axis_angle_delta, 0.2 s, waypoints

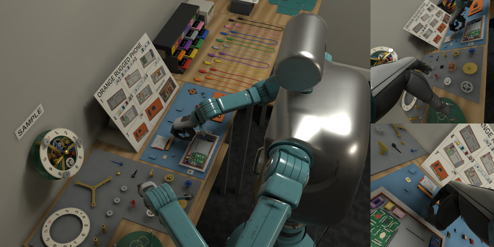R 473 -92 19, 0 0 -100, 100 -2 0, 0, tips 17 35 107, 19 56 108, 6 44 65. L 422 302 149, 0 0 -100, -77 64 0, 96, tips 15 12 123, 21 -106 124, 4 -106 125. Base. Camera 88 891 1253, 24 -64 -73, -94 -34 -1

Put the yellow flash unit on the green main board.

right position: -2.8 2.0 1.1; rotation: -0.03 0.09 -1.00 0.5; gripper: 0.0; thumb: 0.0 0.4 -0.2; index: 0.1 -0.4 -0.1; middle: 0.0 0.0 0.0
left position: 0.0 0.0 0.0
base: 0.0 0.0 0.0
